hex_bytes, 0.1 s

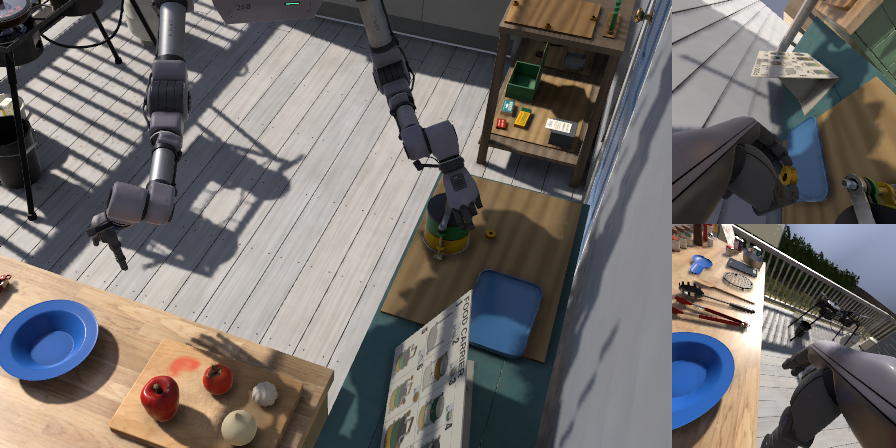R -506 1239 1134, -1 99 -13, -64 9 76, 96, tips 15 -12 123, 26 105 124, 5 106 125, -16 106 122, -40 102 103. L 337 1314 1314, 40 92 -5, -4 7 100, 21, tips 14 -28 125, 22 -64 125, 5 -63 125, -12 -43 56, -28 -40 51. Base. Camera 1500, 0 71 70, 100 -1 0

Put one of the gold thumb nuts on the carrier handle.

80080080080080080000080080080080080080080080080080080080080080080081C8157F67A47F572AF0C800800800800800800800800800800800800800800800800800800
